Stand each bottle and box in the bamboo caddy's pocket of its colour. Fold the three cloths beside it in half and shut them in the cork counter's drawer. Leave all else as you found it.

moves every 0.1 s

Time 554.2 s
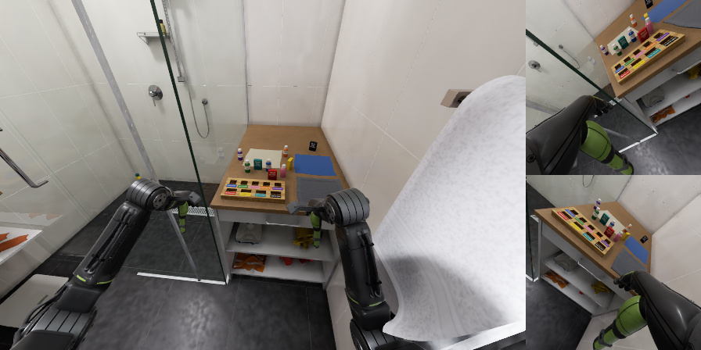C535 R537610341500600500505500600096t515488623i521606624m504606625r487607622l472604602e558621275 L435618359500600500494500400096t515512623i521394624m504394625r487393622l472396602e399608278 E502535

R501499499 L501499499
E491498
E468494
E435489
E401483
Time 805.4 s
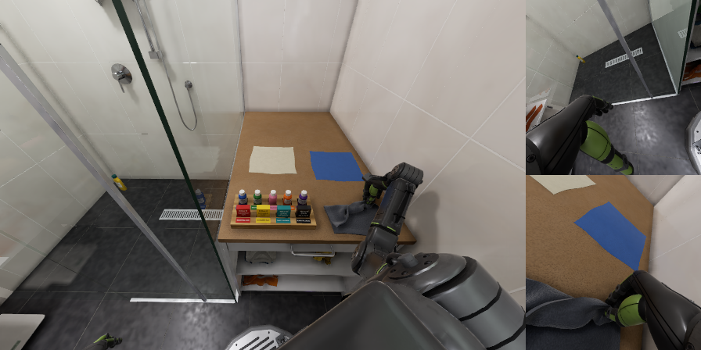C541 R609642372500599486510514599000t514536626i522552626m503549626r487550622l472552609e569618298 L396673255507599485543483411096t515512623i521394624m504394625r487393622l472396602e408607166 E473542

Rt504530487i498483493m501492495
Rt505538481i497479490m501490494
hold
hold
Rt506536482m503492496
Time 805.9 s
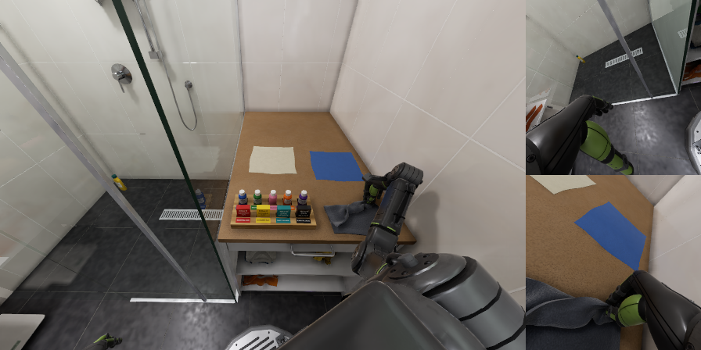C541 R609642372500599486510514599000t513538625i521552626m502547624r487547622l472549609e569618298 L396673255507599485543483411096t515512623i521394624m504394625r487393622l472396602e408607166 E473542

hold
hold
R500496498501500500500
R500491497503500499500
R500487496505500499500
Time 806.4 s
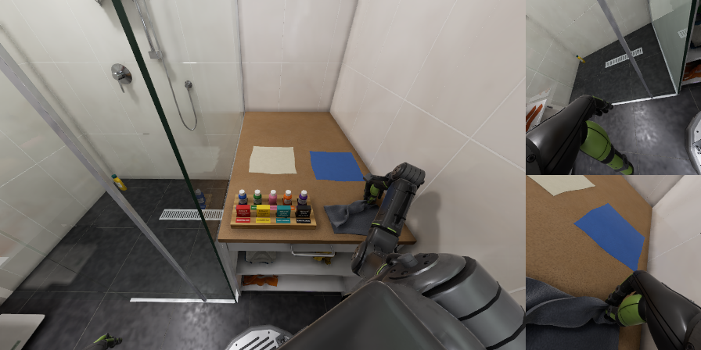C541 R610641371501599488510512599000t514538625i522551626m507549625r487547622l472549609e569618297 L396673255507599484543483411096t515512623i521394624m504394625r487393622l472396602e408607166 E473542

R501484495506501499500
R501485496505501498500
R500489497503500499500
R500493498
R500497499501500500500
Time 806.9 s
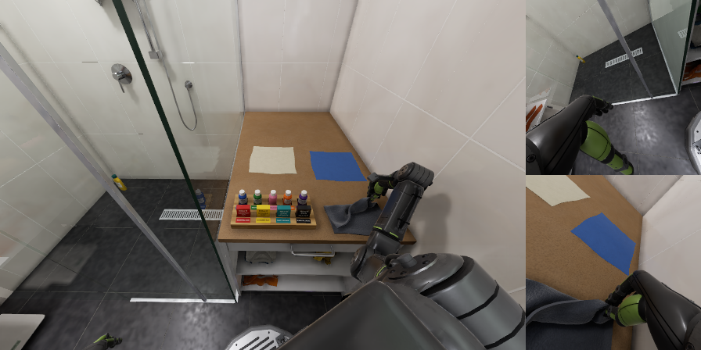C541 R610634370503600496511504599000t514538625i522551626m507549626r487547622l472549609e569619295 L396673255507599485543483411096t515512623i521394624m504394625r487393622l472396602e408607166 E473542

hold
hold
R501495499501500499500
R503489498503501497500
R506484496505502496500
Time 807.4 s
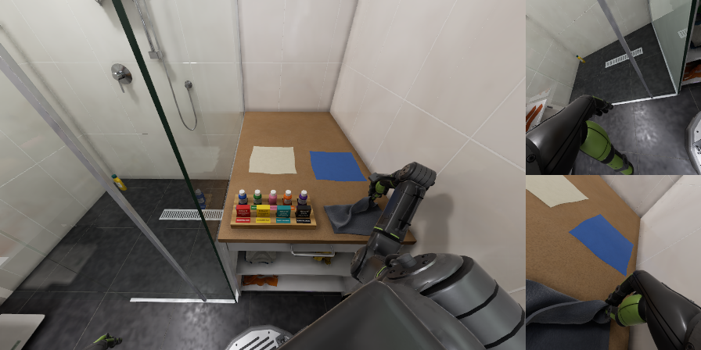C541 R611632369505600498512501599000t514538625i522551626m507549626r487547622l472549609e568620295 L396673255507599485543483411096t515512623i521394624m504394625r487393622l472396602e408607166 E473542

R507482494506502496500
R507484492506502496500
R507488490507502495500
R507492486509503495500
R506496483510504496500
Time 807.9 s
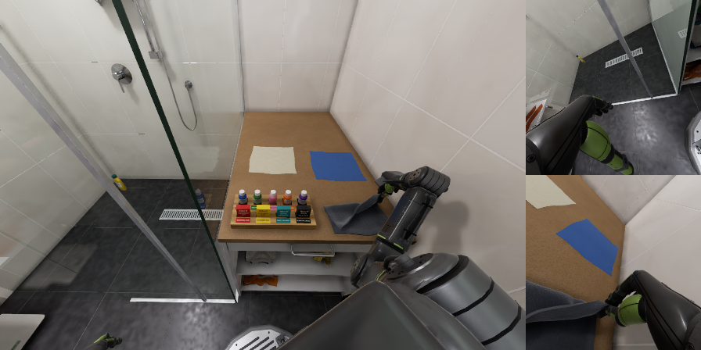C541 R615625365514598511516487598000t514538625i522551626m507549626r487547622l472549609e567623289 L396673255507599485543483411096t515512623i521394624m504394625r487393622l472396602e408607166 E473542

R506499481510504496500
R506501481510503496500
R505501485508503497500
R503501490505502497500e488506491
R501500495503501498500e492503496
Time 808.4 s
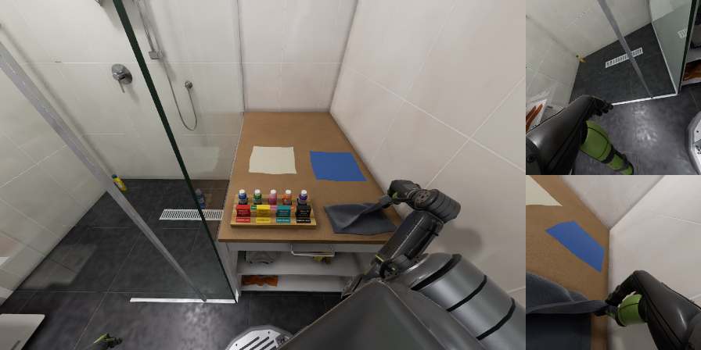C541 R619625357522594526520470593000t514539625i522551626m507549626r487547622l472549609e560628280 L396672255507599485543483411096t515512623i521394624m504394625r487393622l472396602e408607166 E473542

hold
hold
R500500500
hold
R500501499
R500504495502501500500
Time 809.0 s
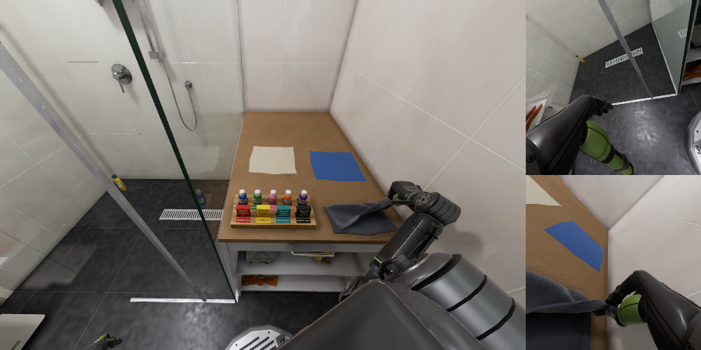C541 R619626356522594527520469593000t514539625i522551626m507549626r487547622l472549609e559628280 L396672255507599485543483411096t515512623i521394624m504394625r487393622l472396602e408607166 E473542

R500508489505502499500
R500513484508502498500
R501516482509502497500
R501517482508502497500
R501517483508502498500
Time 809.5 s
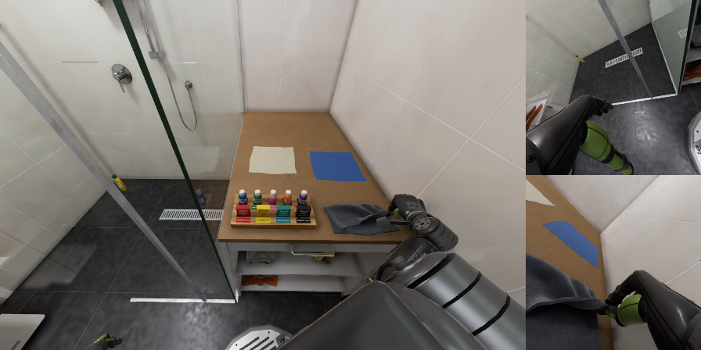C541 R619633348527589538522456587000t514539625i522551626m507549626r487547622l472549609e550632268 L396672255507599485543483411096t515512623i521394624m504394625r487393622l472396602e408607166 E473542

R501519484508502498500
R501518486507501498500e492501471
R501513490505501499500e500500474
R501509494e501499482
R500504498501500500500
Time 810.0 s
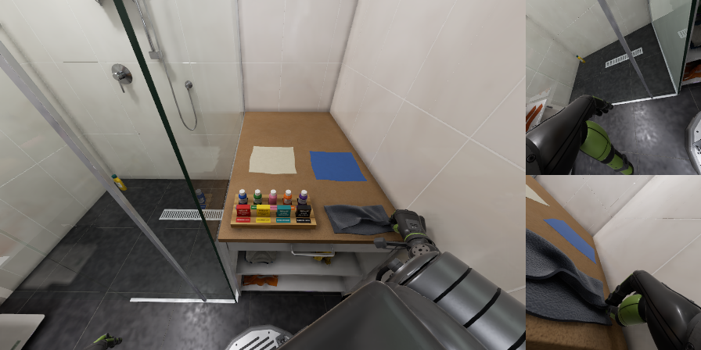C541 R620641342530583546523446581000t514539625i522551626m507549626r487547622l472549609e546632255 L396672255507599485543483411096t515512623i521394624m504394625r487393622l472396602e408607167 E473542

R500501500
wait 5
R500500501
hold
hold
R500500501500500499500
R501500499500501498500e500500496
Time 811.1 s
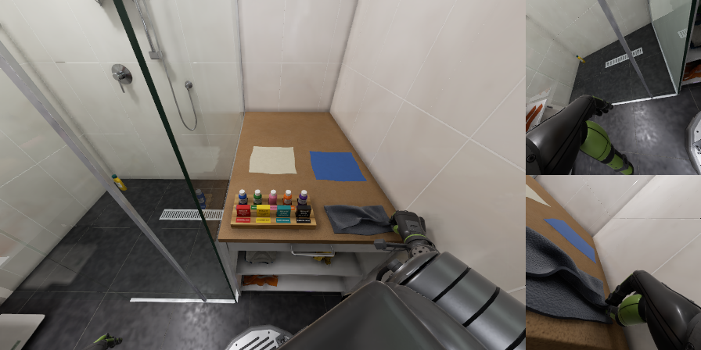C541 R620641342531583547522446581000t514539625i522551626m507549626r487547622l472549609e546632254 L396673255507599485543483411096t515512623i521394624m504394625r487393622l472396602e408607166 E473542

R501500498499502497500e500500493
R502499497499503497500
R503498496499503496500e498499494
R503498497499503496500e499499493
R503500497499503496500
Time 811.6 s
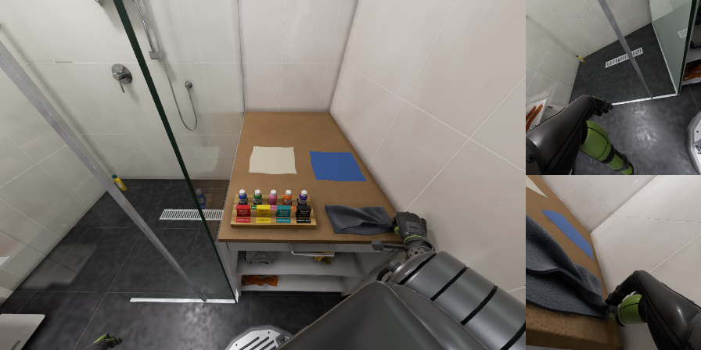C541 R622641340538581544522446581000t514539625i522551626m507549626r487547622l472549609e545632251 L396673255507599485543483411096t515512623i521394624m504394625r487393622l472396602e408607166 E473542

R503500497499503496500e497500495
R502499497500503497500e500499494
R501499498500502498500
hold
hold
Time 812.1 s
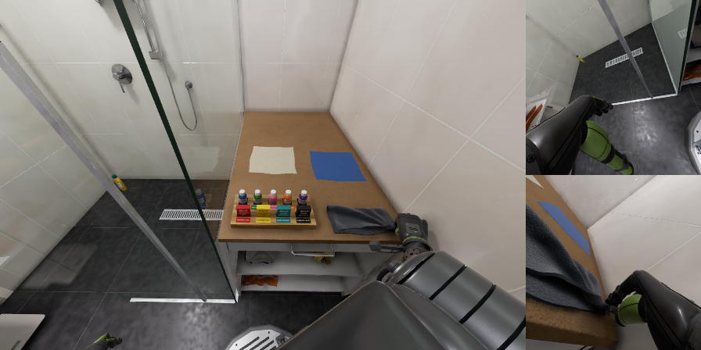C541 R623641338544580541523445580000t514539625i522551626m507549626r487547622l472549609e544632249 L396673255507599485543483411096t515512623i521394624m504394625r487393622l472396602e408607167 E473542

hold
Rt504530486i497482492m498492495r500502500l500502500e503499496
R501500500t502513494i499499499m497503498r500510501l499508501
Rt501495499i499510500m498514500r500515501l499514501e504499494
Rt501489500i499513499m500513500r500517501l500514500
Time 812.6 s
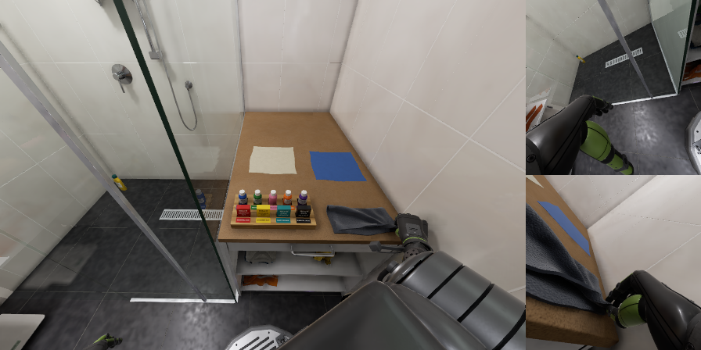C541 R623641338544580541523445580004t514538623i522557626m504557625r487559623l471560610e546631247 L396673255507599485543483411096t515512623i521394624m504394625r487393622l472396602e408607167 E473542

Rt502485501i499513499m500515500r500510499
Rt500491501i499508499m500507500r500505499l501506499
Rt500498500i499502500m500503500l501504500
Ri500499500
hold
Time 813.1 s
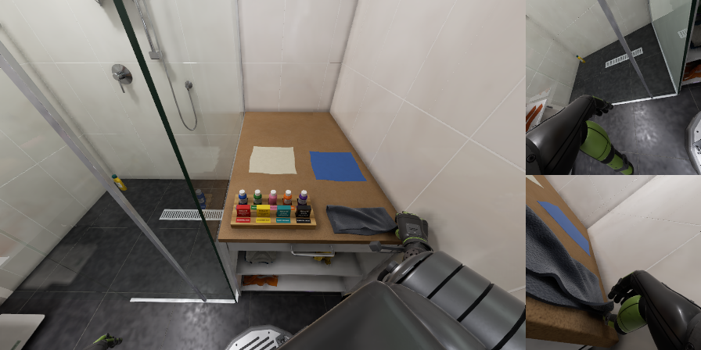C541 R623641338544580542523445580024t515527624i521566625m504566625r487566622l472568609e546631247 L396673255507599485543483411096t515512623i521394624m504394625r487393622l472396602e408607166 E473542

R500499500e504499495
R500499499e506499492
R500500499e506499492
Re504499494
hold
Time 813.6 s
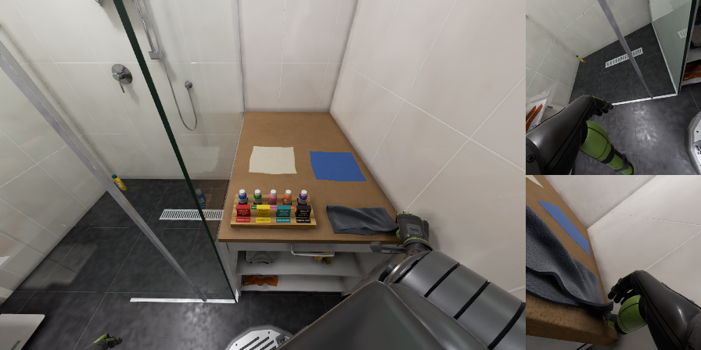C541 R623641338544580541523445580023t515528624i521566625m504566625r487566622l473569609e548631244 L396672255507599485543483411096t515512623i521394624m504394625r487393622l472396602e408607167 E473542

hold
R498493501498500501500e505499499
R496485501496499502500e512498498
R493479502494498504500e520498499
R489477503492497505500e526497502
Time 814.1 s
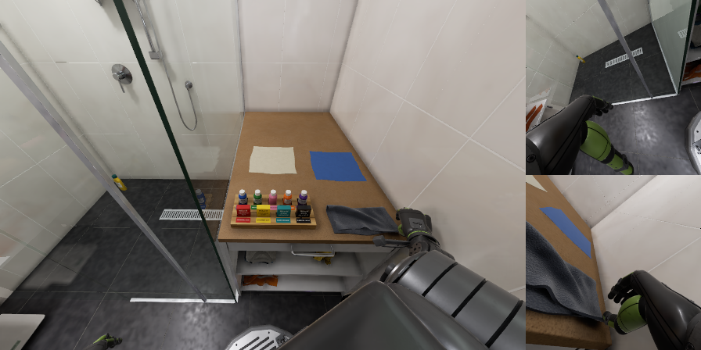C541 R621634338539584537524452584023t515528624i521566625m504566625r487566622l473569609e553630243 L396673255507599485543483411096t515512623i521394624m504394625r487393622l472396602e408607167 E473542

R485479506490495507500e527497507
R482483508490494508500e528496514
R480485510490493509500e527496518
R480486510490493509500
R484489508492494507500
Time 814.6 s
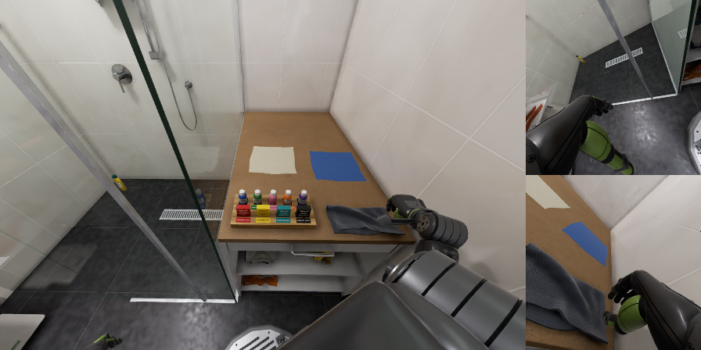C541 R610625342522594524519471594023t515528624i521566625m504566625r487566622l473569609e568628250 L396672255507599485543483411096t515512623i521394624m504394625r487393622l472396602e408607166 E473542

R489493506494496505500
R494496503
R498499501499499501500
hold
hold
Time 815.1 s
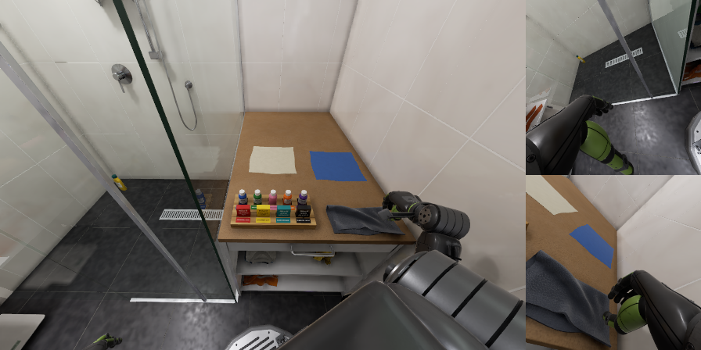C541 R608624342518596521517476596023t515528624i521566625m504566625r487566622l473569609e572627254 L396672255507599485543483411096t515512623i521394624m504394625r487393622l472396602e408607166 E473542

B501499501
R499499501 B505493509
B514483523
B524471539
R503504507 B531463550
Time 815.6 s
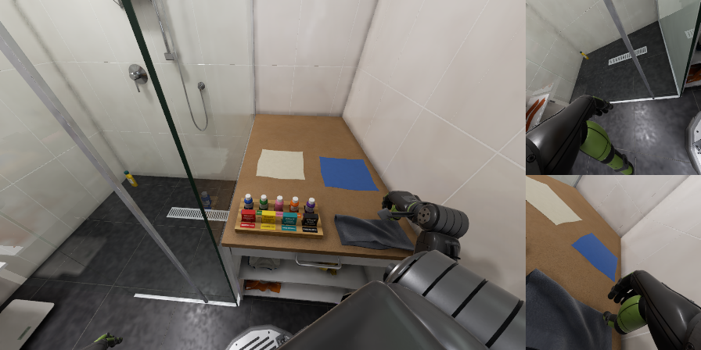C541 R608624344518596522517475595023t515528624i521566625m504566625r487566622l473569609e572627252 L397673257508599485543483411096t515512623i521394624m504394625r487393622l472396602e407607169 E473542

B535458555
B536458555
B532463550
B524472539
B514483524
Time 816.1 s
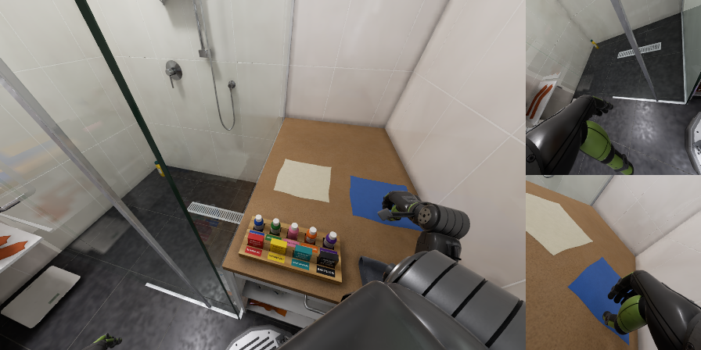C542 R607625342518596521517476596023t515528624i521566625m504566625r487566622l473569609e570627250 L395672254507598484543483412096t515512623i521394624m504394625r487393622l472396602e406606164 E473542

hold
hold
hold
hold
hold
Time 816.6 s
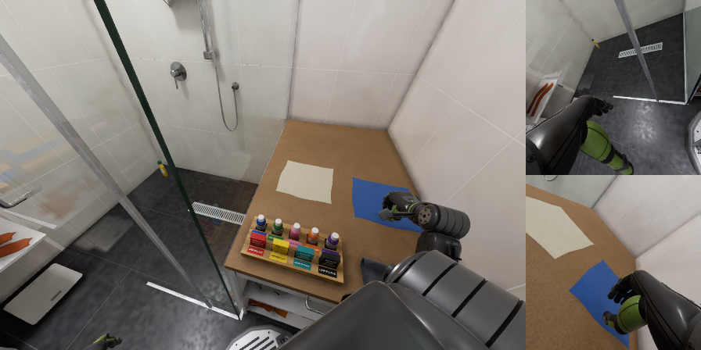C541 R608624343518596521517476596023t515528624i521566625m504566625r487566622l473569609e572627254 L396673256507599485543483411096t515512623i521394624m504394625r487393622l472396602e408607167 E473542

hold
hold
hold
hold
E496501
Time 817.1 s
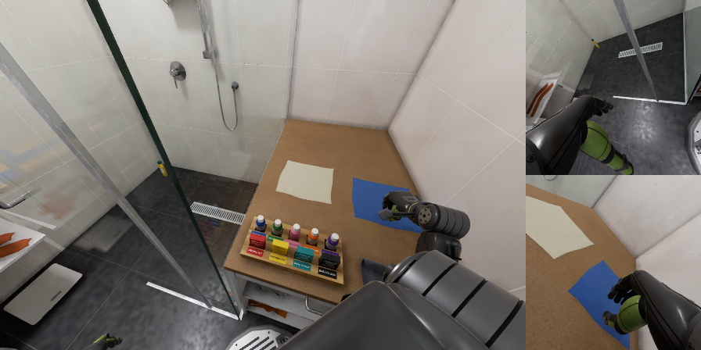C541 R608624343518596521517476596023t515528624i521566625m504566625r487566622l473569609e572627254 L396672255507599485543483411096t515512623i521394624m504394625r487393622l472396602e408607166 E473542

E476503
E446506
E419509
E406510
E416509
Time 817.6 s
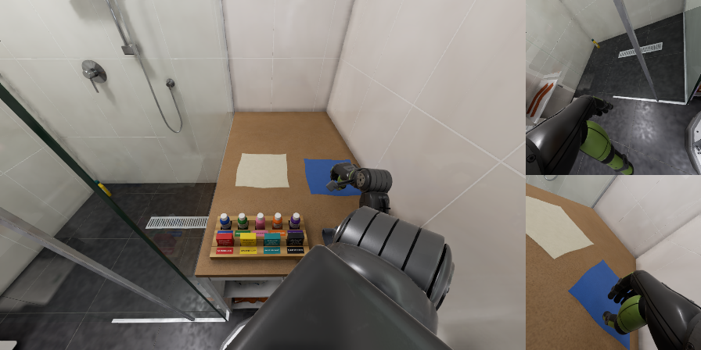C543 R571624370511596525489476596023t515528624i521566625m504566625r487566622l473569609e562626275 L394672226511599487567483428096t515512623i521394624m504394625r487393622l472396602e430606144 E456544

E444506
hold
hold
hold
hold
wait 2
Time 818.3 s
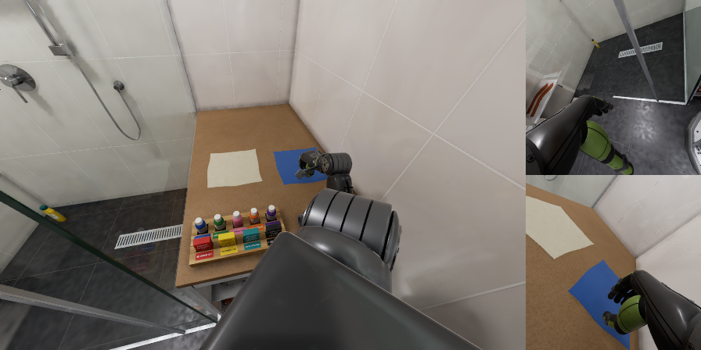C545 R543623382506596527470476592023t515528624i521566625m504566625r487566622l473569609e553626287 L397671206514599490580483442096t515512623i521394624m504394625r487393622l472396602e449606133 E445545

R496501510498498500500t500495500i500505500m500505500r500505500l500505500
R491503521497496500500
R487505531495495500500
R485506538494494500500
R484505541493493500500
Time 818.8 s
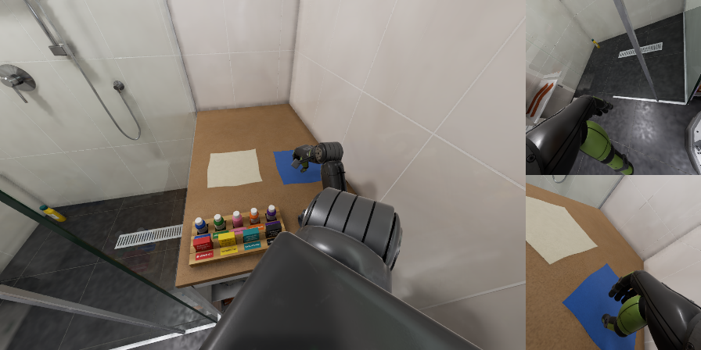C545 R538626395504598520463482591033t515523624i521571625m504571625r487571622l473573609e554623301 L397671206514599490580483442096t515512623i521394624m504394625r487393622l472396602e449606133 E445545

R483505540493493499500
R483506540494493499500
R483506540494493500500
R483505541494492500500
R483505541494492500500
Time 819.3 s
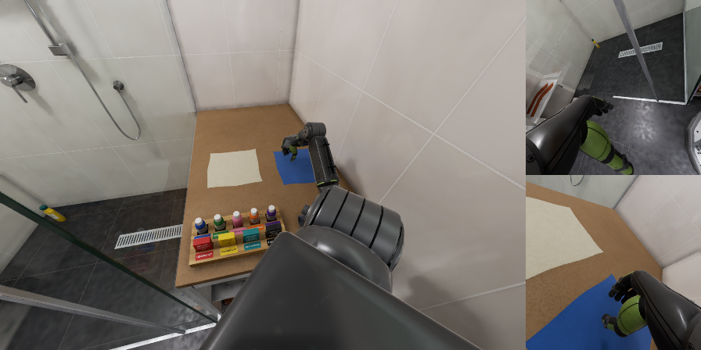C545 R530629417503600507451495587033t515523624i521571625m504571625r487571622l473573609e552611325 L397671206514599490580483442096t515512623i521394624m504394625r487393622l472396602e449606133 E445545

R483506540494493500500
R484505539494493500500
R487503531496495500500
R491501521498497500500
R495501510499498500500
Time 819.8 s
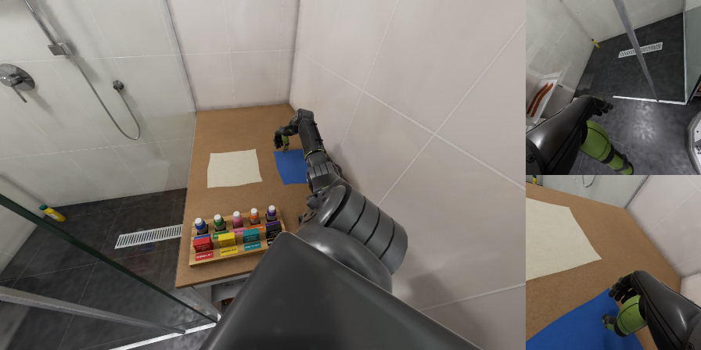C545 R523632434502600497442504581033t515523624i521571625m504571625r487571622l473573609e543594344 L397671206514599490580483442096t515512623i521394624m504394625r487393622l472396602e449606133 E445545

R498499502
hold
hold
hold
hold
R499498498
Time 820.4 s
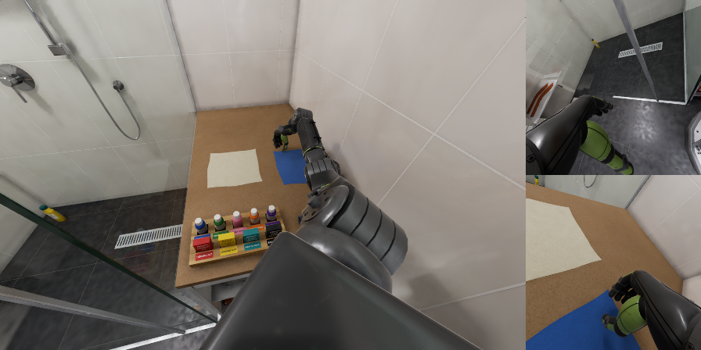C545 R522632435502600497441504581033t515523624i521571625m504571625r487571622l473573609e542593345 L397671206514599490580483442096t515512623i521394624m504394625r487393622l472396602e449606133 E445545

hold
hold
hold
R499503500501499500500
R497509502501499501500
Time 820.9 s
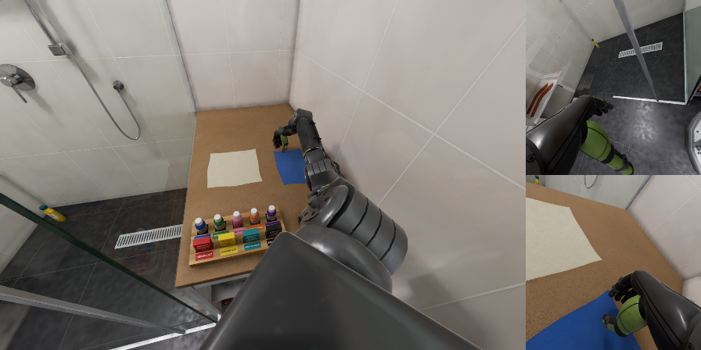C545 R522633435502600497441503580033t515523624i521571625m504571625r487571622l473573609e542593345 L397671206514599490580483442096t515512623i521394624m504394625r487393622l472396602e449606133 E445545

R496515505501498501500
R495517506501498501500
R496515505501498501500
R497510503
R499504501
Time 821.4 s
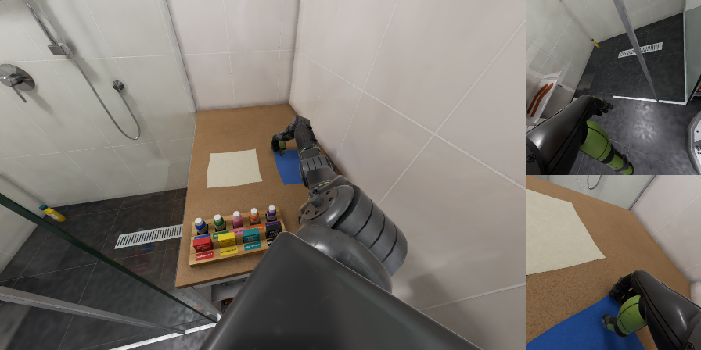C545 R520641438500600499438501579033t515523624i521571625m504571625r487571622l473573609e538591347 L397671206514599490580483442096t515512623i521394624m504394625r487393622l472396602e449606133 E445545

hold
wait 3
R499499499
R499501499
R500502499
R500502499
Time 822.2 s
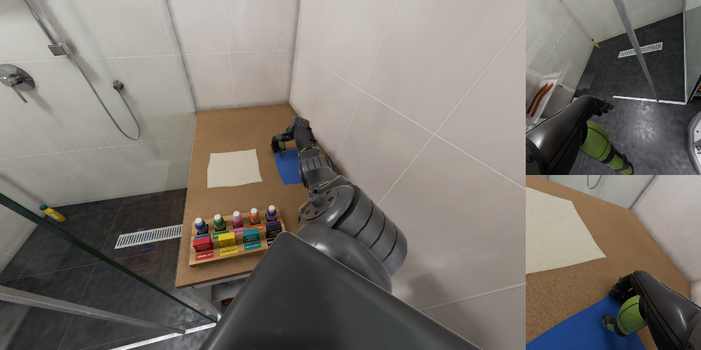C545 R520643438501600499438501579033t515523624i521571625m504571625r487571622l473573609e538591347 L397671206514599490580483442096t515512623i521394624m504394625r487393622l472396602e449606133 E445545

R499502499
R499502499
R500501499
R500502499
R500503499
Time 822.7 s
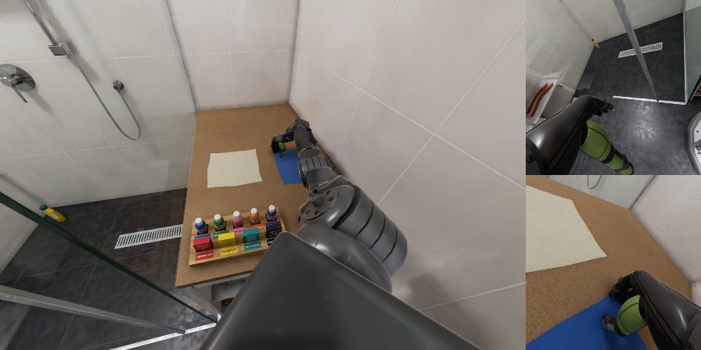C545 R520644439500600499438501579033t515523624i521570625m504571625r487571622l473573609e538591347 L397671206514599490580483442096t515512623i521394624m504394625r487393622l472396602e449606133 E445545

hold
Rm500500501
Ri500501501
hold
Rt500504500i500496500m500495500r500495500l500496500
Ri500495500
Rt500504500i500495500m500495500r500495500l500495500
Rt500504500i500495500m500495500r500495500l500495500
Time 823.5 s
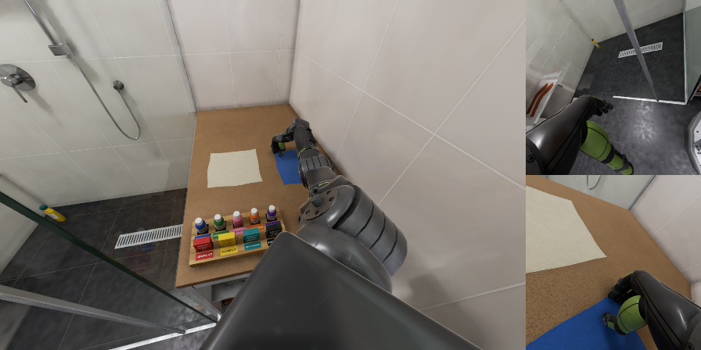C545 R520644439500600500438500579026t515527624i521567626m504567626r487566622l472569609e538591347 L397672206514599490580483442096t515512623i521394624m504394625r487393622l472396602e449606133 E445545

Ri500494500m500494500r500495500l500495500
Rt500503500i500493499r500495500l500495500
Rt500503500i500493499m500494499r500495500l500494500
Rt500503500i500493499m500494499r500495500l500494500
Rt500504500i500495500m500498499r500494500l500494500
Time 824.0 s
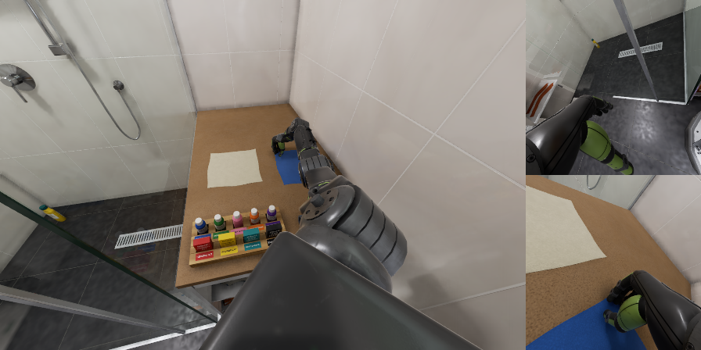C545 R520644439500600500438500579014t515532624i521558625m504563626r487558622l472560610e538591347 L397671206514599490580483442096t515512623i521394624m504394625r487393622l472396602e449606133 E445545

Rt500504500i500496500r500494500l500494500
Rt499504500i500495500r500494500l500494500
Rt499504500i500500499m500501500r500494500l500494500
Rt500504500i500500499r500494500l501494500
Rt500504500
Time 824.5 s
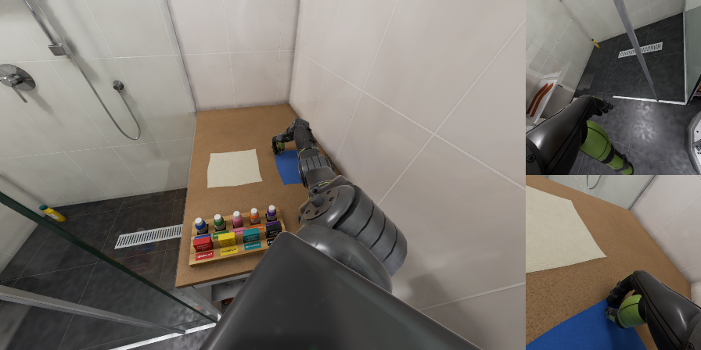C545 R520644439500600500438500579008t515538624i521558625m504562625r487549622l472551610e538591347 L397671206514599490580483442096t515512623i521394624m504394625r487393622l472396602e449606133 E445545

Rt500504500
Rt500504500
Rt500505500i499500500
R500504498t500505500
Rt500505500
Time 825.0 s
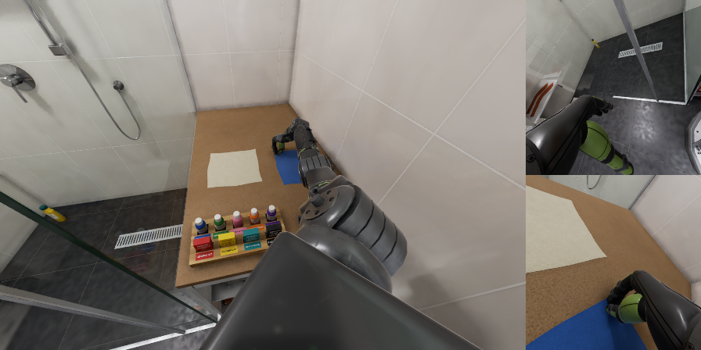C545 R520644439500600499438500579004t515542625i521559625m504563625r487547622l473549610e538591347 L397671206514599490580483442096t515512623i521394624m504394625r487393622l472396602e449606133 E445545

Rt501507498i500497499m500499500r500508500l499505500
Rt502518492i500490497m500495499l500508500
Rt504529485i500483494m500492497
R501504498t504527484i499482493m500492497
hold
